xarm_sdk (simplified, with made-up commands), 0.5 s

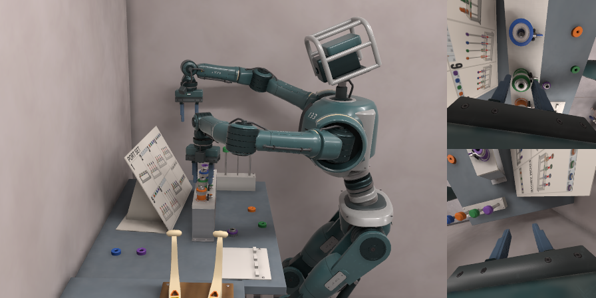R 607 -243 1048, -2 0 -100, 99 14 -1, 45. L 483 113 921, 0 -1 -100, -100 9 0, 43. Base. Camera 189 1678 1525, 14 -95 -29, -99 -15 2
right.set_servo_cartesian([607.4, -243.1, 1048.2, -179.2, -0.4, 98.0])
right.set_gripper_position(347)
left.set_servo_cartesian([482.8, 112.5, 920.8, -180.0, -0.5, -95.2])
left.set_gripper_position(336)
base.move(0.0, 0.0, 0.0)

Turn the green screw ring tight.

right.set_servo_cartesian([607.3, -243.1, 1048.3, -179.2, -0.3, 97.9])
left.set_servo_cartesian([482.9, 113.0, 920.6, -180.5, -0.4, -30.5])
base.move(0.1, 0.0, 0.0)
